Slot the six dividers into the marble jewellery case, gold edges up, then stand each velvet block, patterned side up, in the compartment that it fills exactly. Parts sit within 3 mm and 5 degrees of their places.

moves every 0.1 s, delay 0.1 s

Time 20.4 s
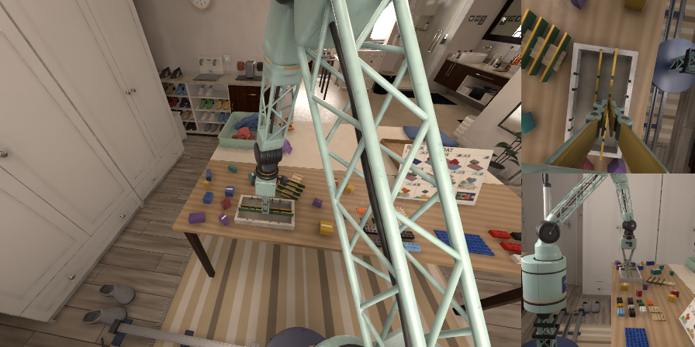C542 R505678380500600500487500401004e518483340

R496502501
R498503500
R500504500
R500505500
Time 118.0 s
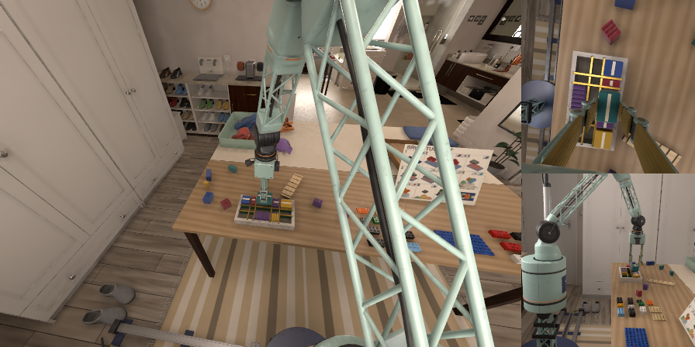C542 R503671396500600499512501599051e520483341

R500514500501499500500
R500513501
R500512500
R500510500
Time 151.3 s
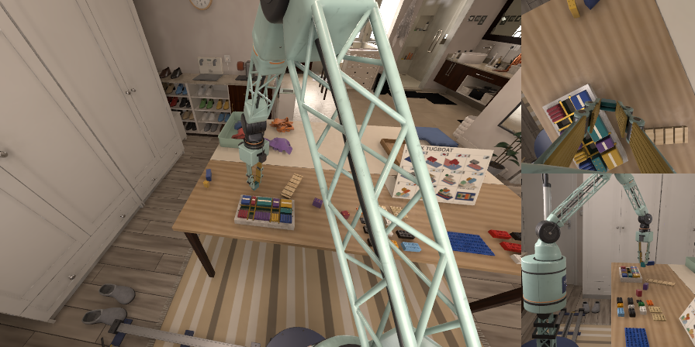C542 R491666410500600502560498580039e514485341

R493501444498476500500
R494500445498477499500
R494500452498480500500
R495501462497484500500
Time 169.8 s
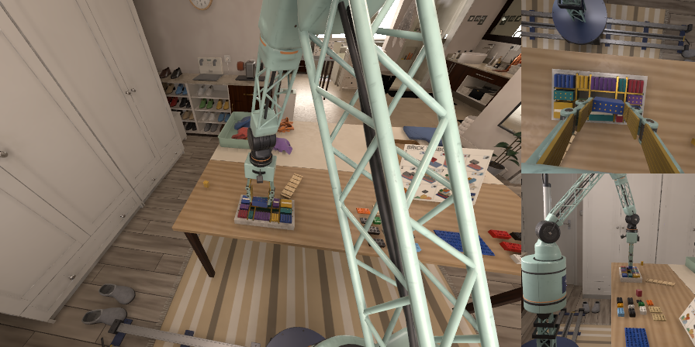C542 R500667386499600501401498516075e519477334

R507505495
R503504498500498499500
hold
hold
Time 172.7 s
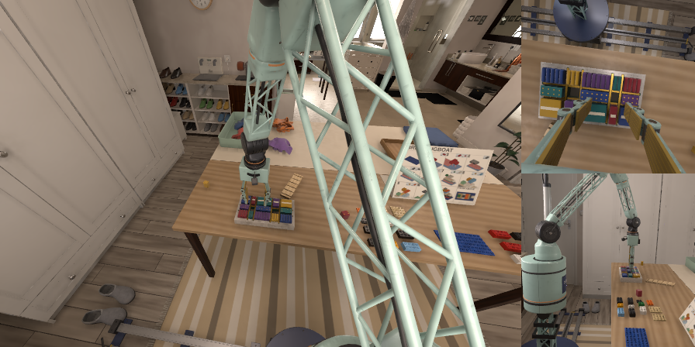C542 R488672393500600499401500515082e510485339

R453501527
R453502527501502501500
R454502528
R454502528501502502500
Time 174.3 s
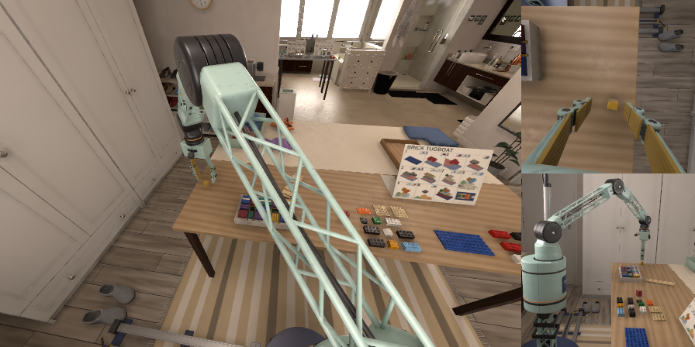C542 R419674433501600499403501525082e473524353

R495504504
R498502501
hold
hold
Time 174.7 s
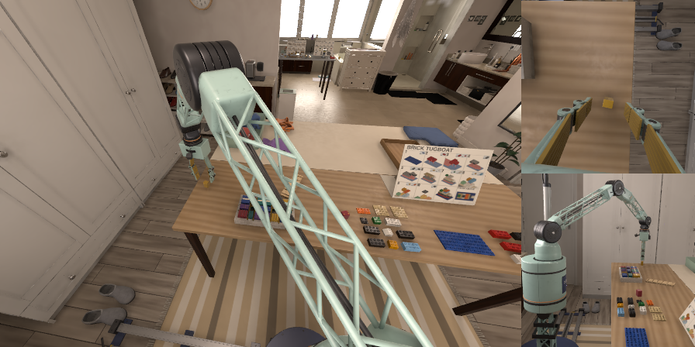C542 R417675434500600500403500525082e472525353

hold
hold
R500505501500505500460
R500509501500509500500
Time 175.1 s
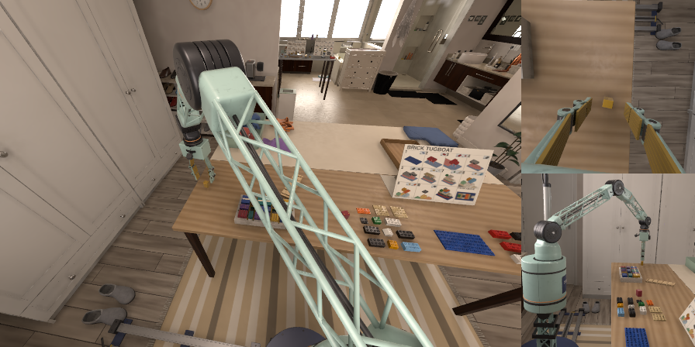C542 R417676434500600500405500530081e472525353

R500512501500508500500
R500509500500504500500
R500506500500502500500
R500504500
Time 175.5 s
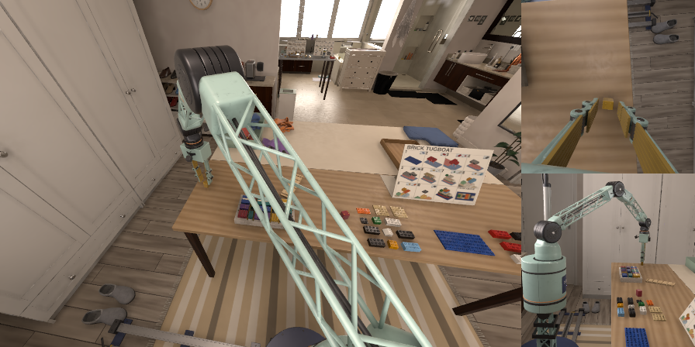C542 R417680434500600500406500535042e471527354

R500502500
hold
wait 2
R500500500500500500460
R500500500500500500460
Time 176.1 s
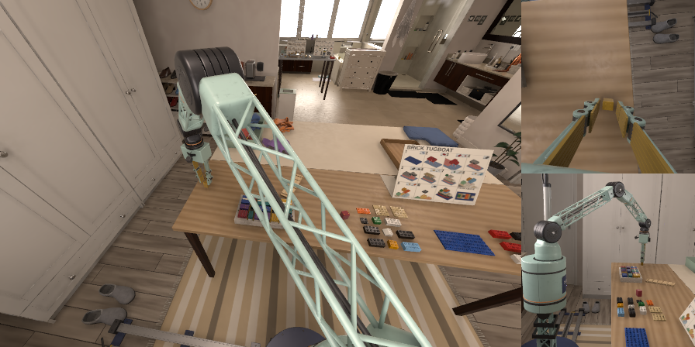C542 R417680434500600500406500535042e471528354

R500500500500500500460
R500500500500500500460
hold
hold
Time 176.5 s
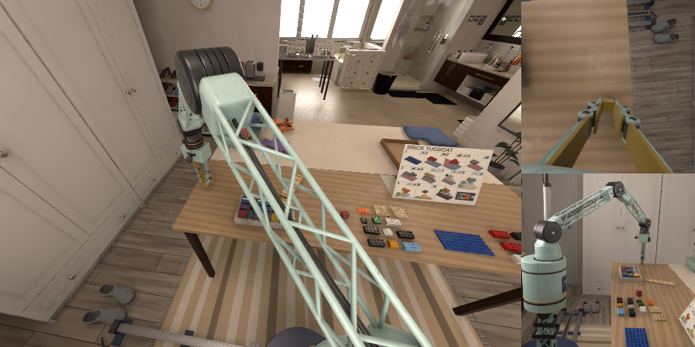C542 R417680434500600500406500535027e471528354

R500494500
R501485499
R507473495500504500500
R517465488500510500500
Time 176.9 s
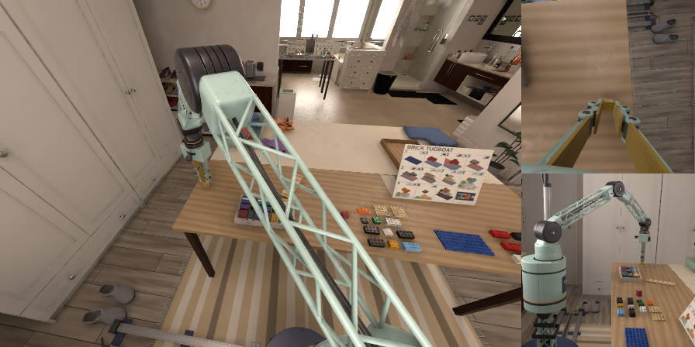C542 R418676434500600500407500536026e473523352

R528466481499517500500
R538475475499521500500
R543489471498523499500
R546496469498524499500
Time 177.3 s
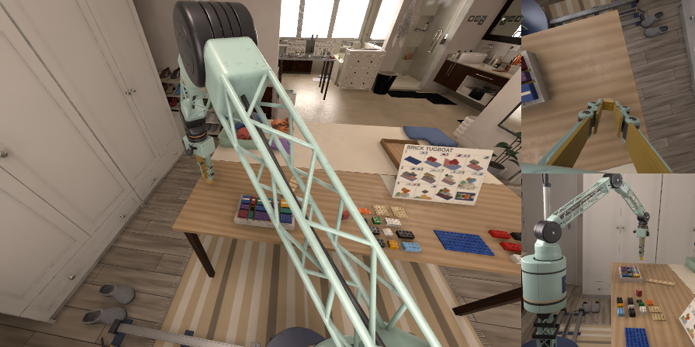C542 R430665426499600502419498558026e483505345

R545499469498524499500
R546500469497524498500
R546500469497524498500
R546501469498523498500
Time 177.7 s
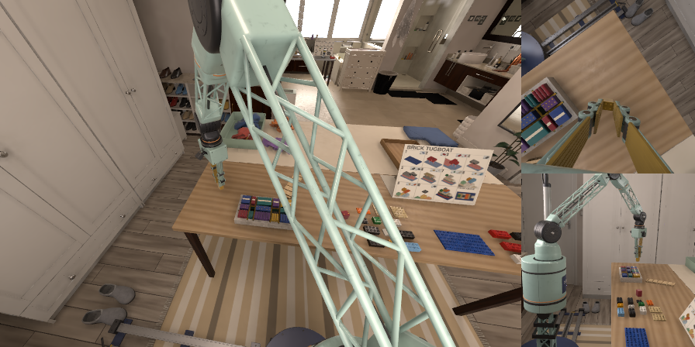C542 R449664413499600502444498583026e493493340

R545500469498523499500
R546500470498524499500
R546501469498524499500
R545501469498523498500
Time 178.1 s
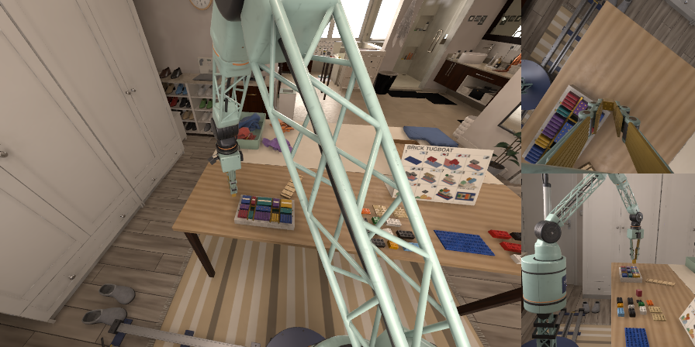C542 R468664400498600502475498597026e503484335

R541500472498521498500
R535500477498518498500
R527502482498514498500
R518504488498510498500
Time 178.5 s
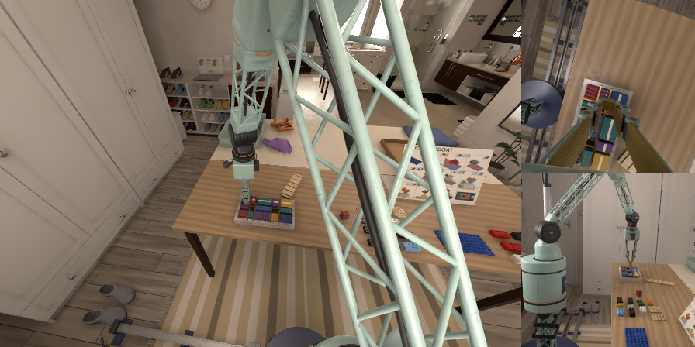C542 R484664389499600501504499600026e510478332

R510506493499506499500
R504505498499503499500
R501503499
R500502500
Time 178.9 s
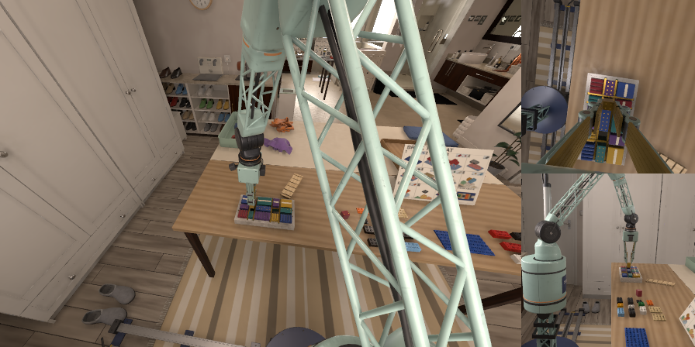C542 R488666386500600500512500599026e511479333

R500501500
hold
hold
R500504500
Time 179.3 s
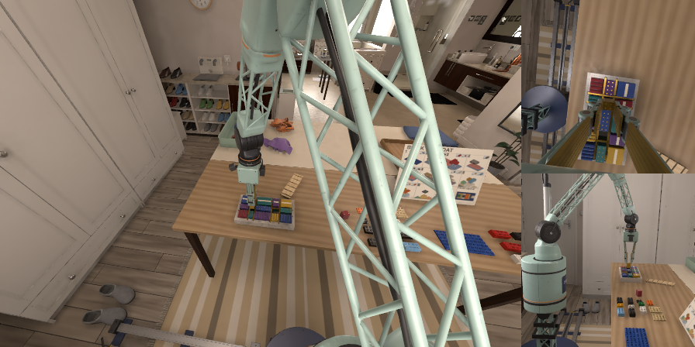C542 R488666386500600500512500599026e511479333

R500509500500501500500
R500513500
R500512500
R500511500
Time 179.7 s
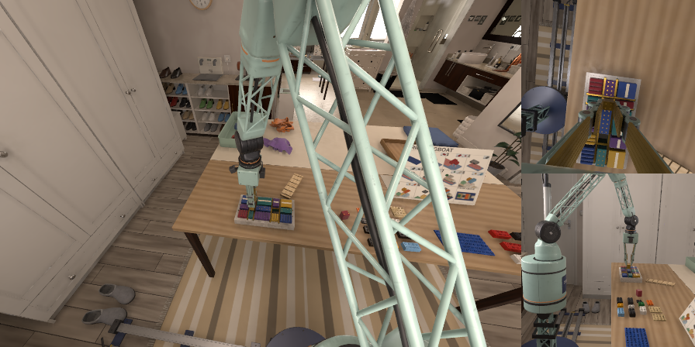C542 R488671386500600499513500599026e510482336

R500511500
R500510500
R500508500
R500506500
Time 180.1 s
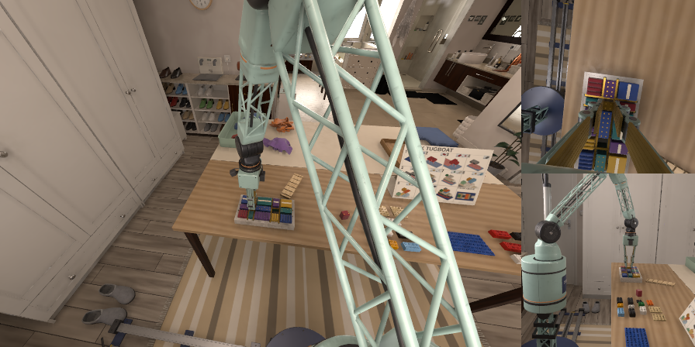C542 R488675386500600500513500599026e509484338

R500504500
hold
hold
hold
R500500500500500500510
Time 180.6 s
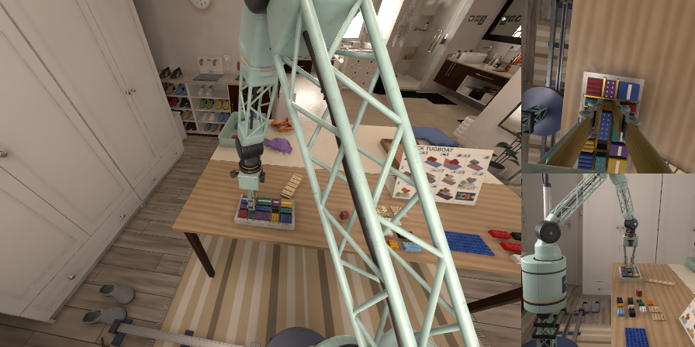C542 R488676386500600500513500599026e508485339

R500500500500500500508
hold
hold
R503497500
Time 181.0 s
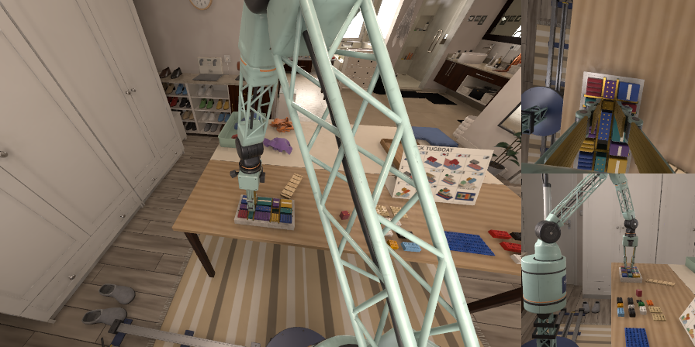C542 R488676386500600500513500599035e508485339

R508490499500499500500
R521487498500498500500
R539492498500497500500
R552499498500496500500
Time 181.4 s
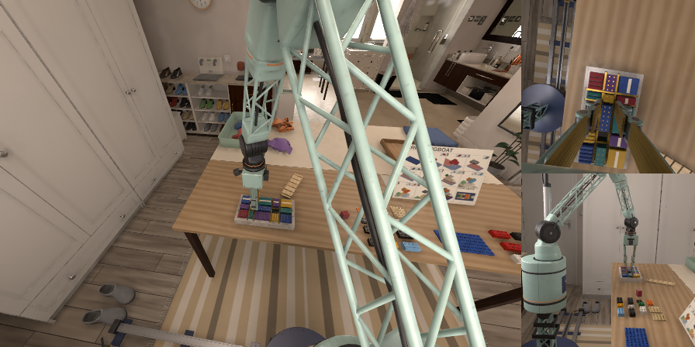C542 R497672386500600500510500599035e515481337

R556501497500496500500
R556500496500497500500
R556500497500497499500
R555501497500496498500
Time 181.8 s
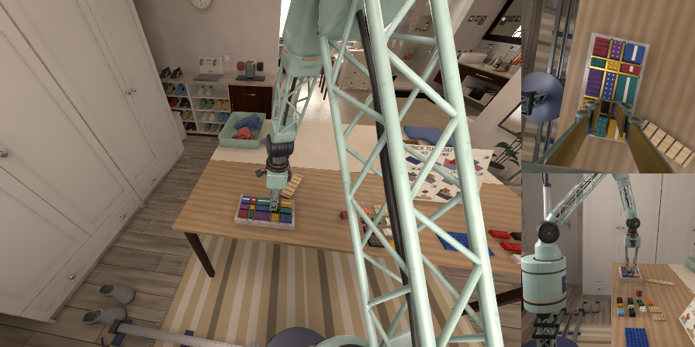C542 R520672385498600500505500600035e531479339

R555501497500496498500
R556501497499497498500
R556501496499497498500
R555501496500496498500
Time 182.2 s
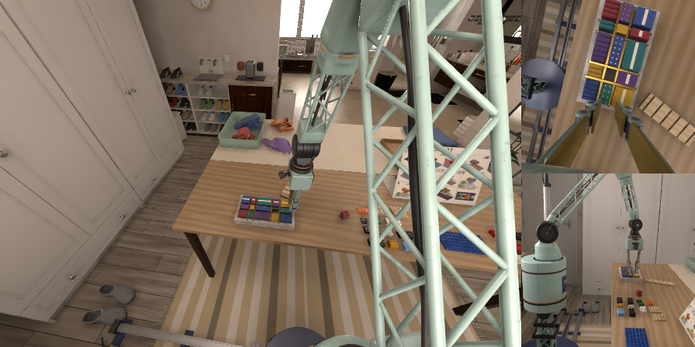C542 R543673383498600500500500600035e547478340

R556501496500496498500
R556501497500497498500
R556501497500497498500
R556501497500496498500
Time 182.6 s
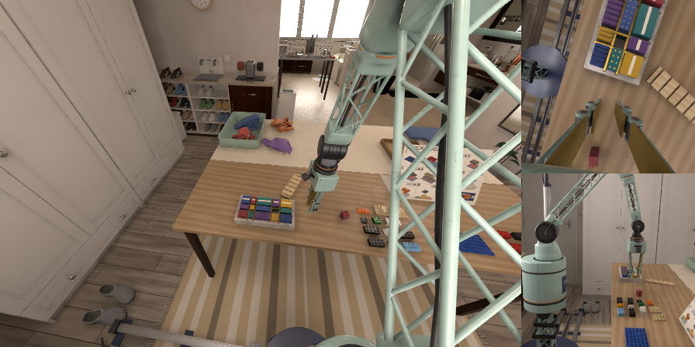C542 R566673382498600500494499600035e564478340

R556501497499496498500
R556501497499496497500
R556501497500497497500
R551501497500497498500
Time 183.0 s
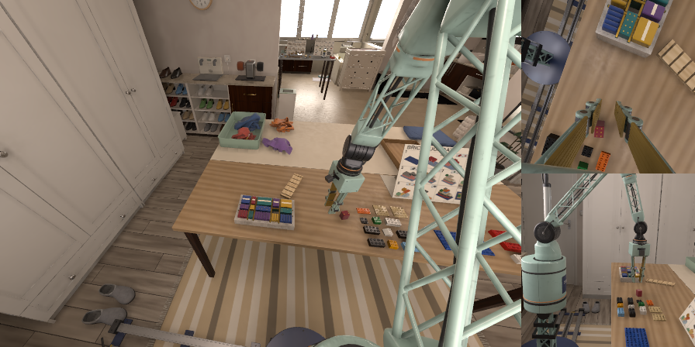C542 R589673381498600500489500599035e580479338

R543501497500497498500
R532502498
R523503499500499497500
R514503500
